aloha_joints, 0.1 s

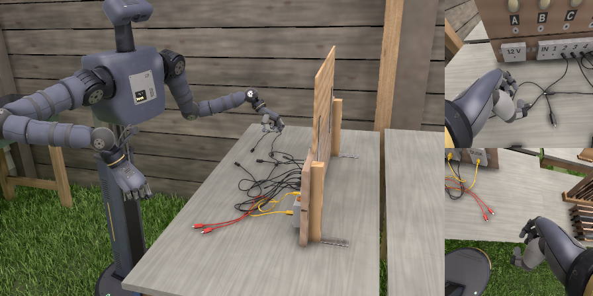R joints -32 85 17 125 76 -56 48, 386 -328 192, -26 33 -91, 95 -8 -31, 13, tips 18 27 106, 17 67 108, 6 43 74, -10 40 66, -21 39 60. L joints -15 30 45 96 62 -69 5, 399 540 110, 24 -46 -85, -86 -51 3, 14, tips 17 -27 106, 17 -67 108, 6 -44 74, -10 -40 66, -21 -39 60. Torso joints 784. Base. Camera 1298 -1139 828, -54 75 -38, 82 56 -5
[-0.258, 0.525, 0.787, 1.676, 1.078, -1.210, 0.095, 0.14, 0.017, -0.027, 0.106, 0.017, -0.067, 0.108, 0.006, -0.044, 0.074, -0.010, -0.040, 0.066, -0.021, -0.039, 0.060, -0.556, 1.475, 0.293, 2.189, 1.322, -0.969, 0.839, 0.14, 0.018, 0.027, 0.106, 0.017, 0.067, 0.108, 0.006, 0.043, 0.074, -0.010, 0.040, 0.066, -0.021, 0.039, 0.060, 0.784, 0.000, 0.000, 0.000]

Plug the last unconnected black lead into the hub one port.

[-0.270, 0.530, 0.800, 1.677, 1.077, -1.204, 0.078, 0.14, 0.016, -0.026, 0.106, 0.017, -0.068, 0.108, 0.006, -0.043, 0.074, -0.010, -0.040, 0.066, -0.021, -0.039, 0.059, -0.556, 1.476, 0.292, 2.188, 1.322, -0.967, 0.839, 0.14, 0.018, 0.027, 0.106, 0.017, 0.067, 0.108, 0.006, 0.044, 0.074, -0.010, 0.041, 0.066, -0.021, 0.039, 0.060, 0.784, 0.000, 0.000, 0.000]
